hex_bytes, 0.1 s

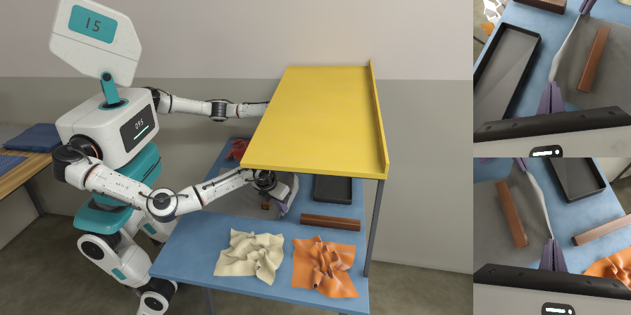R 99 798 938, 31 90 30, 70 0 -71, 2. L 170 799 1171, 10 90 -42, -97 0 -24, 2. Base. Camera 841, -4 52 85, 100 9 0

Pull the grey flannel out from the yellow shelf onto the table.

7FF7DE7BF80C8397D6FFF7FE82B7BD7F2842823FFF800800800
